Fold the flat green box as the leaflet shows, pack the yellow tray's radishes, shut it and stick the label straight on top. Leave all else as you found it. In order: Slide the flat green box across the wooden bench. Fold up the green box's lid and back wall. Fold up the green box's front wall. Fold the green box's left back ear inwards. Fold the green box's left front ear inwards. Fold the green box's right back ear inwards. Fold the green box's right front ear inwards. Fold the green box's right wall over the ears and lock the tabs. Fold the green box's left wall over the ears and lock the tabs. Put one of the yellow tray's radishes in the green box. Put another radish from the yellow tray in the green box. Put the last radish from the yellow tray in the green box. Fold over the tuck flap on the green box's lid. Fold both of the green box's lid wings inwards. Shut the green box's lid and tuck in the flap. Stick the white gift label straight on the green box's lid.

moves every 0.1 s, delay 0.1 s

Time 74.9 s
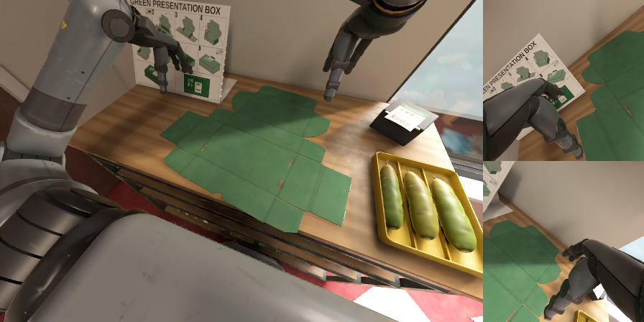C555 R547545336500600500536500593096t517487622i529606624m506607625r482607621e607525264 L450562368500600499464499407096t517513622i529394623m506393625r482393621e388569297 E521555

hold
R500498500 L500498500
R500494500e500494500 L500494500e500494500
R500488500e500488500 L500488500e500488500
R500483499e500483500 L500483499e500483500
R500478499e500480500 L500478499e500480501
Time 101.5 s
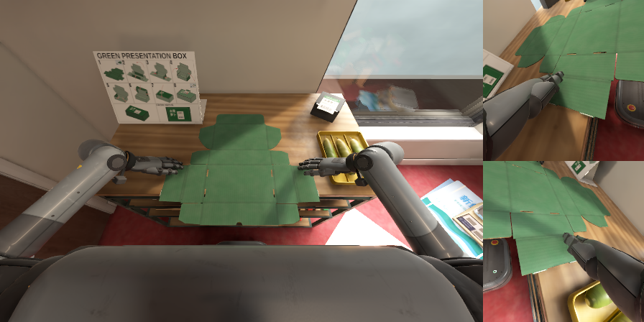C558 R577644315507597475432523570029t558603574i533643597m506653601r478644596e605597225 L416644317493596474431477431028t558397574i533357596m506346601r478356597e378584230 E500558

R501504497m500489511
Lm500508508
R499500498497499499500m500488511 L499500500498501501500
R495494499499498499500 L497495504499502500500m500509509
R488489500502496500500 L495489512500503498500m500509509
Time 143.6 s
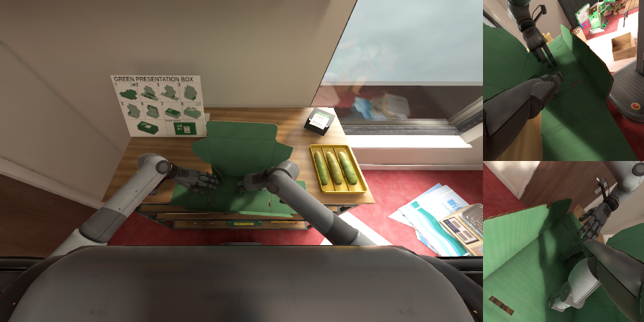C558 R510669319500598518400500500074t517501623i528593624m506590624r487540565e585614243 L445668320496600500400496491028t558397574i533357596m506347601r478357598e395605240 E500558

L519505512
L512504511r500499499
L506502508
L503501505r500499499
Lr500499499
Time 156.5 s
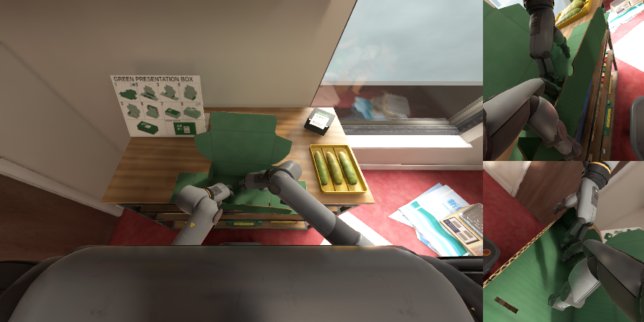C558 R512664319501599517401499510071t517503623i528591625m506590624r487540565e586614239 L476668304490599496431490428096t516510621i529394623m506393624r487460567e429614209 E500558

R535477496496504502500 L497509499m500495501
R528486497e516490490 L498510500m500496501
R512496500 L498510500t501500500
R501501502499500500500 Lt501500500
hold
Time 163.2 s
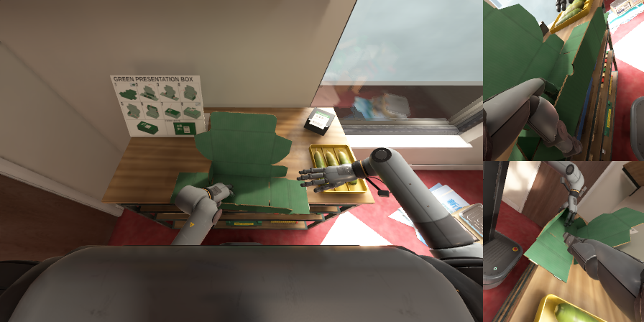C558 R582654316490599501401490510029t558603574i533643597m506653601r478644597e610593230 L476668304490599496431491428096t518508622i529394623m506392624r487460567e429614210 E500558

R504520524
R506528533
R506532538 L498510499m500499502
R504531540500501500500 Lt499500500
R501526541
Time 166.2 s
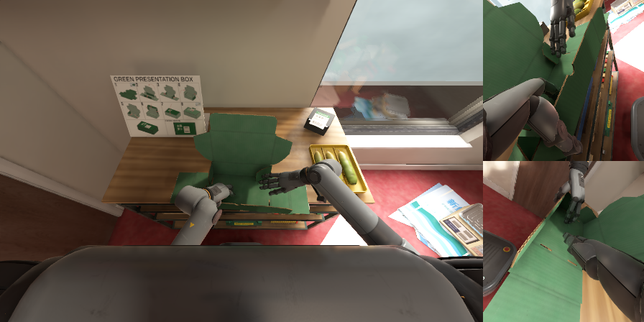C558 R542667317503600499402504521027t558603574i533643596m506649606r478643598e597606235 L476668304491600497431491428096t518509622i529394623m506393625r487460567e429614210 E500558

R490505512m500504495r500501499
R495503509r500501499
R498502505r500501499
hold
Rm500499500 Lt500499500
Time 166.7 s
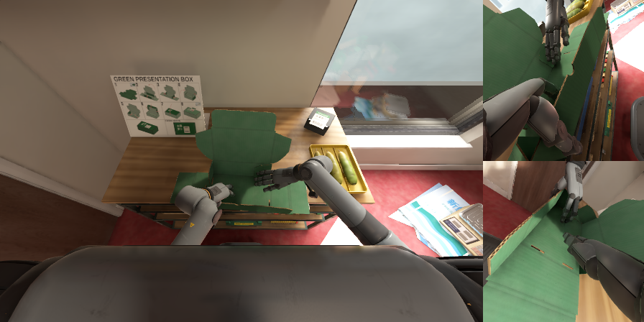C558 R539668321503600499402503521027t558603574i533643596m506650605r478645596e595608238 L476668304490599496431491428096t517509622i529394623m506392624r487460567e429614210 E500558

Lm500499502
Rm500503496
hold
Rm500506493
hold
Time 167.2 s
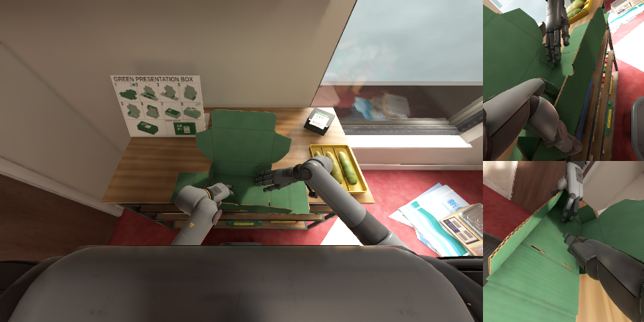C558 R539668321503600499402503521027t558603574i533643596m506650606r478645596e595608238 L476668304491600497431491428096t518508622i529394623m506393625r487460567e429614210 E500558

R502500500
R506499496m500499500r500500501
R512498491
R518496488m500503496
R523496488m500506493r500499501
R527496490m500506493r500498502
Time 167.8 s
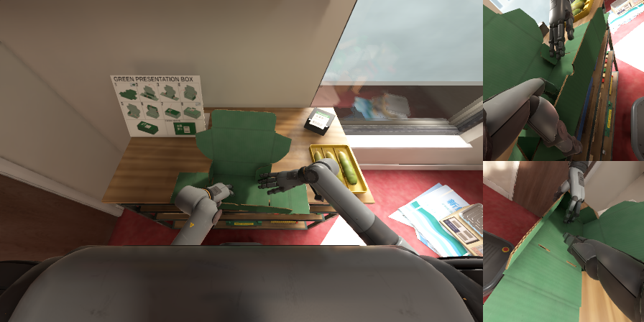C558 R544667316503600500402503521026t558603574i533643596m506647609r478645597e598605234 L476668304491600497431491428096t518508622i529394623m506393625r487460567e429614209 E500558

R530495495r500500499
R530492499499500501500m500499500r500500499e509490491
R526489498500501505500r500501499
R521486494501501509500m500503496
R515483488503501513500m500506493
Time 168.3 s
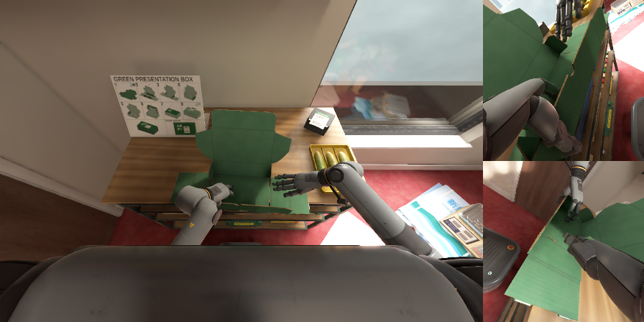C558 R560662312498600500402498522026t558603574i533643596m506647609r478644597e604598224 L476668304491600497431491428096t518508622i529394623m506393625r487460567e429614209 E500558

R511482483504502516500m500506493
R508485477503502515500
R505489471502502513500m500499500
R501497464501501508500 Lm500498500
R497504457500500504500
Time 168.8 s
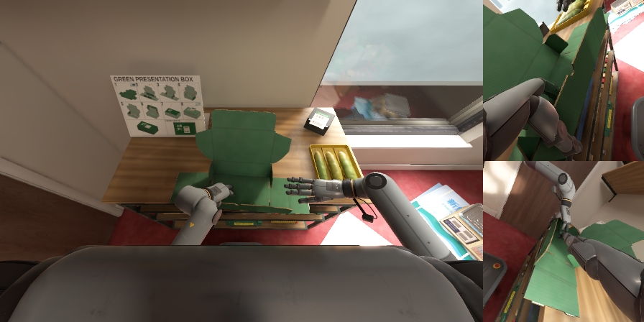C558 R563653299472596508407471524026t558603574i533643596m506648607r478644597e601593206 L476668304491600497431491428096t518508622i529394623m506393625r487460567e429614209 E500558

R495508452m500506493
R495509450
R495512455m500506493
R496515462
R497522477m500499500 Lm500499502
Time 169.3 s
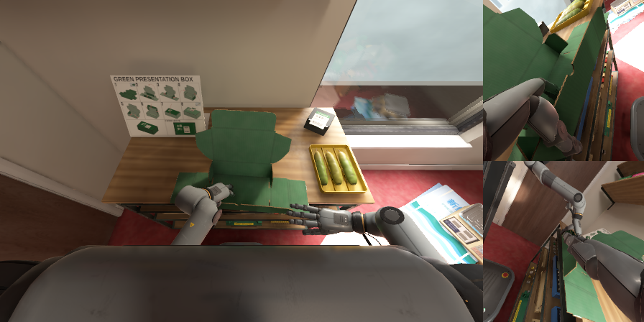C558 R561658274470595508408469523028t558603574i533643596m506651605r478644597e593583187 L476668304490599496432491428096t518508622i529394623m506392624r487460567e429614210 E500558

R498528493
R499529507
R500528514m500505494
R501522519
R501514522 Lm500499501
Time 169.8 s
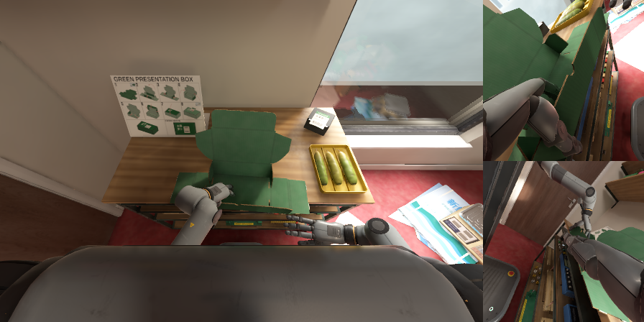C558 R560671272470595507408469523026t558603574i533643596m506647608r478644597e591589190 L476668304491599497432491428096t518508622i529394623m506393625r487460567e429614210 E500558

R502507526
R501504528
R500502531m500499500r500500499
R498499532m500503496
R494497532500500499500m500504495r500500499
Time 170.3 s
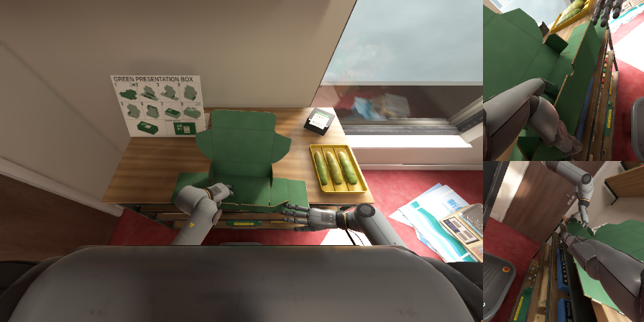C558 R561675285470595507408469523027t558603574i533643596m506649606r478644597e594597202 L476668304491600497431491428096t518508622i529394623m506393625r487460567e429614210 E500558

R490495532501500497500r500500501
R485493531503499493500r500501500
R481492529504498490500
R478492526505498488500m500504495
R476493524506497486500m500504494
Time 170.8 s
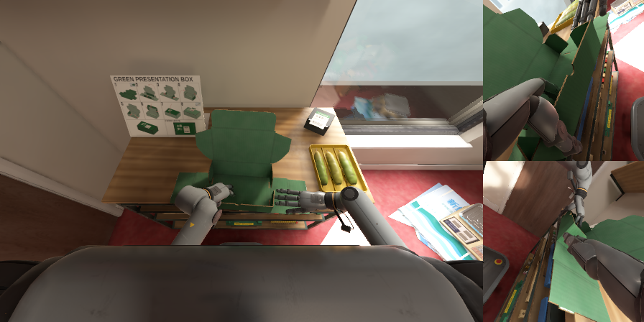C558 R554672302481598511404480520027t558603574i533643596m506649606r478645597e596602214 L476668304491600497431491428096t518508622i529394623m506393624r487460567e429614210 E500558

R474495522506497485500m500500499
R473497520506497485500
R473499516506498487500r500499500e486514512
R474500511505498490500m500505494e484513509
R477501505503498494500r500501499e487510505
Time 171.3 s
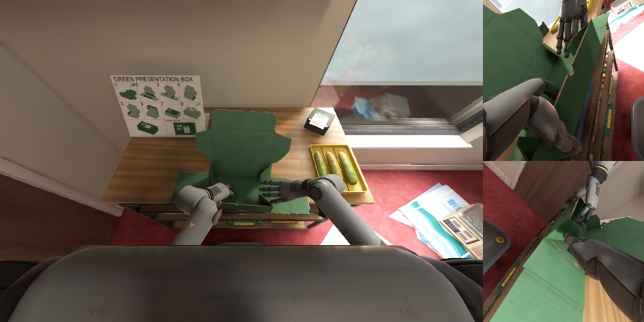C558 R541670313506598521401503514026t558603574i533643597m506647609r478644598e591608221 L476668304491600497431491428096t518508622i529394623m506393624r487460567e429614209 E500558

R480502500r500501499
R485503498
R490502499
R494502500m500499500
Rm500503496
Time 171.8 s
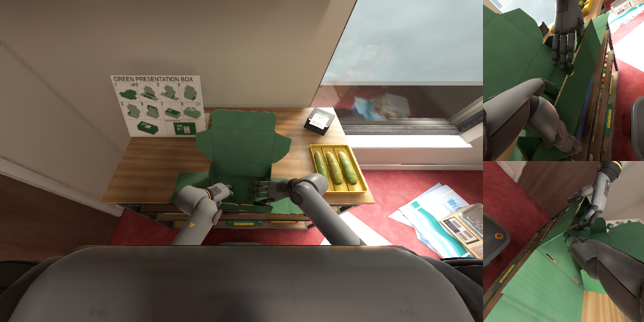C558 R533670312509597523401507512027t558603574i533643596m506650606r478644597e587611222 L476668304491600497431491428096t518508622i529394623m506393624r487460567e429614209 E500558

R500501501
hold
Rt500501500
hold
Rt501500499
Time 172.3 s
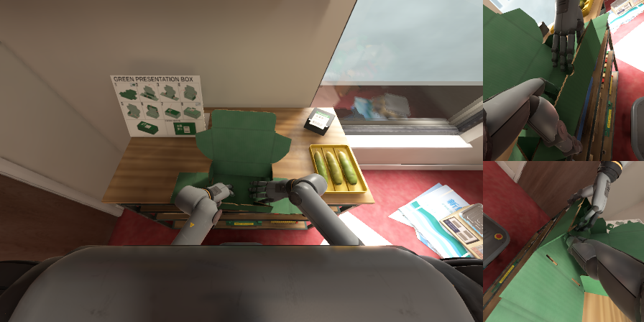C558 R533671312509597523401507512026t557604574i533643596m506650606r478644597e587611222 L476668304491600497431491428096t518508622i529394623m506393624r487460567e429614209 E500558

R501501501
Rm500499500
Rm500503496
Rt501500500m500504495
Rt500500501
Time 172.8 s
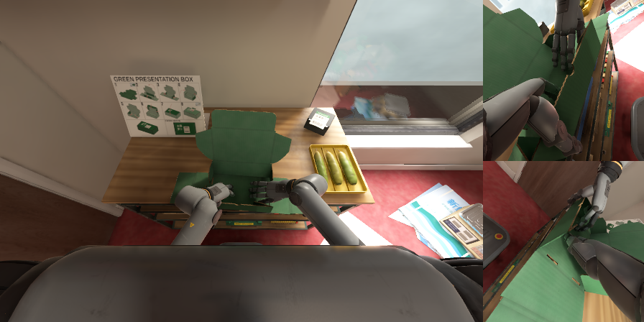C558 R533671312509597523401507512025t557604573i533643596m506648607r478644597e587611222 L476668304491600497431491428096t518508622i529394623m506393624r487460567e429614209 E500558

Rt501499501
hold
R502499503t502499500
R504497506m500499500
R508493509499500500500m500503496
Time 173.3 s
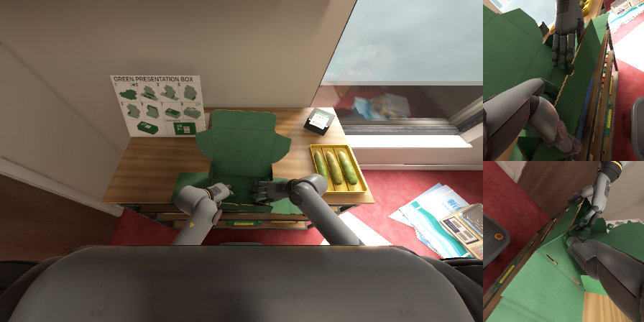C558 R534670313509597523401507512027t558603574i533643596m506650606r478644597e588610222 L476668304491600497431491428096t518508622i529394623m506393624r487460567e429614210 E500558

R512488511498501500500m500504495
R514481510496502501500
R513475508493503502500
R512472504490504503500
R510472502490504503500t499500500m500499500
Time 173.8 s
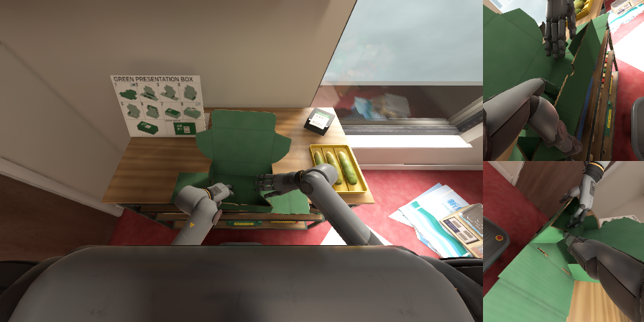C558 R540660316508599515401506516027t559603574i533643596m506650606r478644597e593608227 L476668304491600497431491428096t518508622i529394623m506393624r487460567e429614209 E500558

R507478501492503503500m500503496e503499507
R505485501494502502500m500504495
R503492501
R501498502
R500501502499500500500
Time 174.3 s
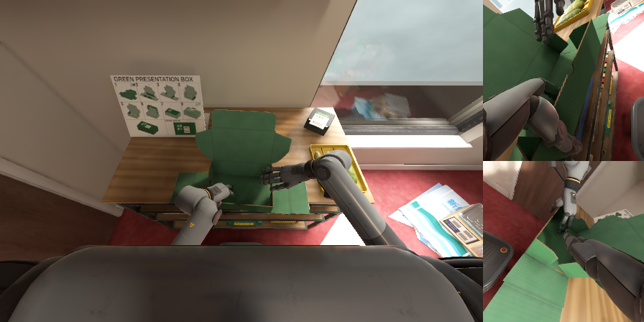C558 R543651315505600505402504519027t558603574i533643596m506650606r478644597e594608229 L476668304491600497431491428096t518508622i529394623m506393624r487460567e429614209 E500558

Rm500499500
Rm500503496
hold
hold
hold
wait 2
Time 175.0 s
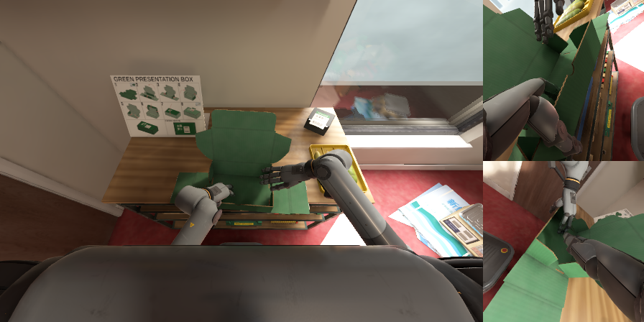C558 R543651316505600504402504519027t558603574i533643596m506650606r478644597e594608230 L476668304491600497431491428096t518508622i529394623m506393624r487460567e429614209 E500558

Rm500499500
Rm500503496
Rm500504495
R501502502499500503500
R501503502498500506500
R502505501497499510500 Lm500499502
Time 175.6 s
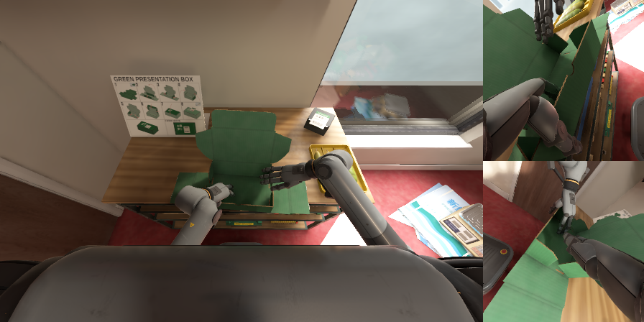C558 R543651316502600503402501519027t558603574i533643596m506650606r478644597e594608230 L476668304491600497431491428096t518508622i529394623m506393624r487460567e429614210 E500558

R503507501496499514500
R504509501496499516500m500499500
R504509502496499517500m500503496
R504509501495499518500 Lm500498501
R503509501495499518500
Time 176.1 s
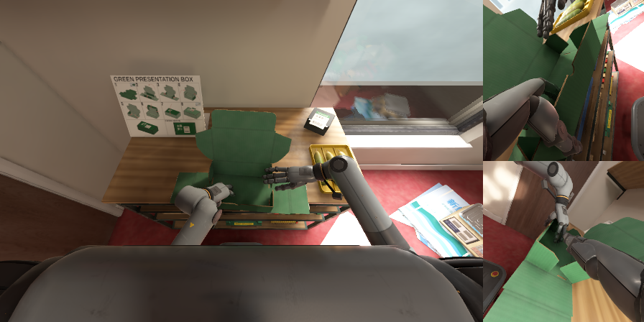C558 R544655315474596497405475518026t558603574i533643596m506648607r478644597e593609229 L476668304491600497431491428096t518508622i529394623m506393625r487460567e429614209 E500558

R503510502495499517500
R503510502495498516500 Lm500498500
R502513502496499514500
R501515503498500510500
R500517504499500505500
